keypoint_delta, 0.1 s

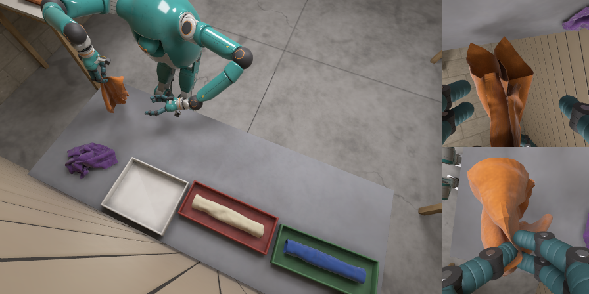R -513 832 718, -1 100 0, -11 0 -99, 0, tips 0 -7 143, 12 7 145, -12 6 145. L -330 979 672, -98 21 5, -10 -26 -96, 83, tips 0 51 146, 12 -50 147, -12 -48 146. Base. Camera 1116, 2 91 42, 100 -2 0

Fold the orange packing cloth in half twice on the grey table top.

R500500500t500510495i500491496m500492497 L495510492499479506494481494t500499500i500505500m500504500 B500500500
